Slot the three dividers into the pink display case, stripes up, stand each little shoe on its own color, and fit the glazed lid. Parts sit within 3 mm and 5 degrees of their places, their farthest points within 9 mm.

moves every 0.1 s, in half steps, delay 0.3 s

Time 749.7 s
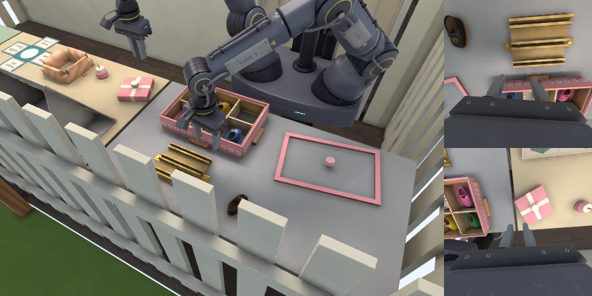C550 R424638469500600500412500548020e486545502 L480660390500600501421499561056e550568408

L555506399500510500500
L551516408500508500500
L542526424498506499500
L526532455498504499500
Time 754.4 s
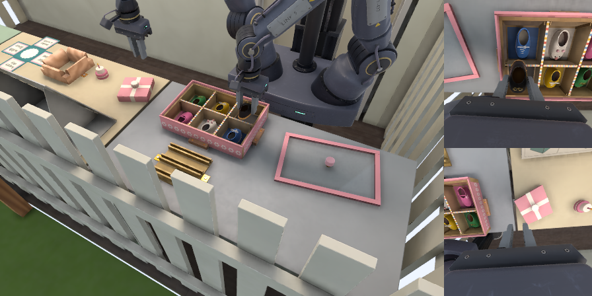C550 R424638469500600500412500548020e486545501 L511659422500600499416500554039e570548425

hold
hold
L502516501
L502536501
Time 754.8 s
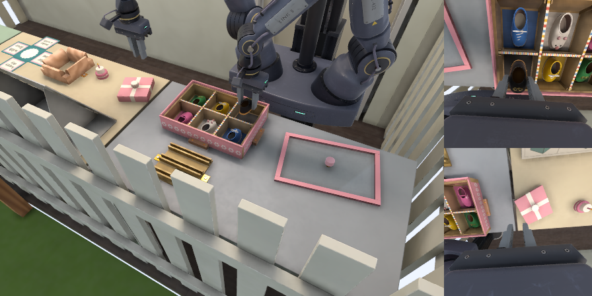C550 R424638469500600500412500548020e486545501 L512662431500600500414500552039e568548427

L502558501
L502566501
L504554501
L504532499500500500511
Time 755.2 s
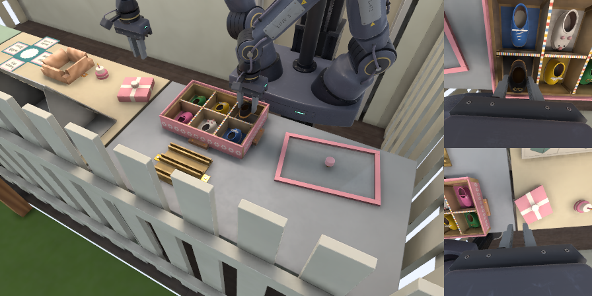C550 R424638469500600500412500548020e486545501 L512668431500600500415500552039e565550427

L502516499
hold
hold
hold
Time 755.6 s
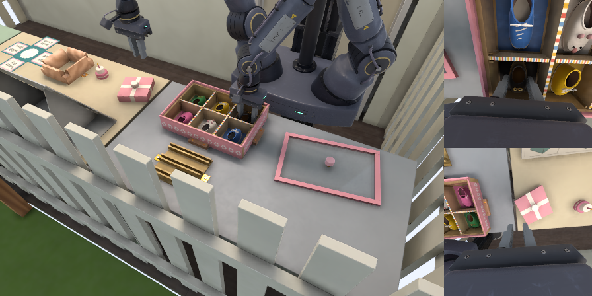C550 R424638469500600500412500548020e486545501 L512678430501600500415500552039e557555427

hold
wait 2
L502482501
L502462501
L501436502
